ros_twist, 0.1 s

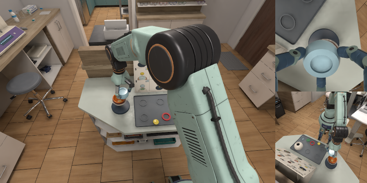R 521 180 179, -1 -1 -100, -1 100 -1, 60, tips 0 -38 147, 34 19 146, -32 19 147. Base. Camera 49 194 718, 64 -14 -76, -21 -98 0

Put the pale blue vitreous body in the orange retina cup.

twist: {linear: {x: 0.066, y: 0.070, z: -0.045}, angular: {x: 0.00, y: 0.00, z: 0.00}}
gripper: {position: 0.045}
thumb: {thumb_x: 0.000, thumb_y: 0.000, thumb_z: 0.000}
index: {index_x: 0.000, index_y: 0.000, index_z: 0.000}
middle: {middle_x: 0.000, middle_y: 0.000, middle_z: 0.000}
cmd_vel: {linear: {x: 0.000, y: 0.000}, angular: {z: 0.00}}
